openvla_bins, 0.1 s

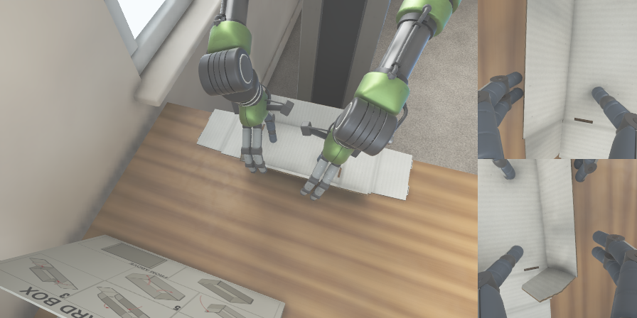R 60 -17 755, 25 78 57, -37 62 -69, 92, tips 0 -55 145, 12 54 147, -12 54 147. L 173 36 755, -24 60 76, 39 -66 64, 92, tips 0 56 145, 12 -54 147, -12 -54 147. Base. Camera 704, -10 -53 -84

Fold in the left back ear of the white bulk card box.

130 128 133 129 129 128 188 128 128 128 128 128 128 128 128 128 128 128 128 128 128 128 199 128 128 128 128 128 128 128 128 128 128 128 128
